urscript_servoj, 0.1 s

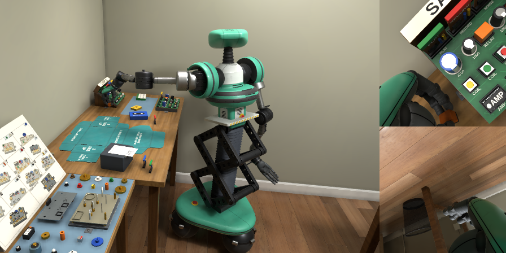R joints -22 8 0 48 0 -79 40, -200 -287 452, -95 32 -1, -20 -63 -75, 96, tips 15 -12 123, 21 106 124, 4 106 125, -13 107 122, -28 104 102. L joints 96 55 -98 69 59 -57 62, 660 442 849, 0 0 -100, -82 -58 0, 12, tips 15 -31 124, 24 -57 125, 6 -58 125, -10 -40 60, -21 -39 54. Torso joints 210. Base. Camera -1057 1303 1546, 67 -62 -41, -66 -75 7
servoj([-0.3779, 0.1405, -0.0075, 0.8417, -0.0012, -1.3827, 0.7061]) # right
rq_move(0) # right
set_thumb([0.015, -0.012, 0.123]) # right
set_index([0.021, 0.106, 0.124]) # right
set_middle([0.004, 0.106, 0.125]) # right
set_ring([-0.013, 0.107, 0.122]) # right
set_little([-0.028, 0.104, 0.102]) # right
servoj([1.6705, 0.9626, -1.7165, 1.2114, 1.0302, -1.0013, 1.0876]) # left
rq_move(224) # left
set_thumb([0.015, -0.031, 0.124]) # left
set_index([0.024, -0.057, 0.125]) # left
set_middle([0.006, -0.058, 0.125]) # left
set_ring([-0.010, -0.040, 0.060]) # left
set_little([-0.021, -0.039, 0.054]) # left
set_torso([0.210])
set_base([0.000, 0.000, 0.0000])

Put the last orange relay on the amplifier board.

servoj([1.6939, 0.9717, -1.6984, 1.2235, 1.0412, -1.0365, 1.0653]) # left
rq_move(255) # left
set_thumb([0.016, -0.042, 0.120]) # left
set_index([0.023, -0.052, 0.123]) # left
set_middle([0.006, -0.053, 0.123]) # left
set_ring([-0.010, -0.041, 0.057]) # left
set_little([-0.021, -0.040, 0.052]) # left
set_base([0.000, 0.000, -0.0001])
